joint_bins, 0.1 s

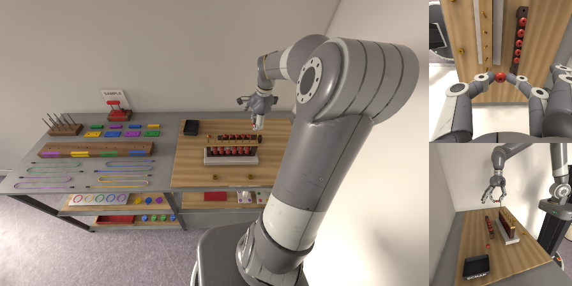R joints 29 16 16 102 -24 70 -22, 569 -135 233, 6 -1 -100, 99 -14 6, 22, tips 0 -24 175, 30 106 170, 0 21 177, -30 106 171. Torso joints 758. Base. Camera 17 145 774, 65 -10 -76, -15 -99 0

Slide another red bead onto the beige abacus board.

128 138 126 118 126 129 126 12 128 128 128 128 126 129 128 128 128 128 127 129 128 128 128 128
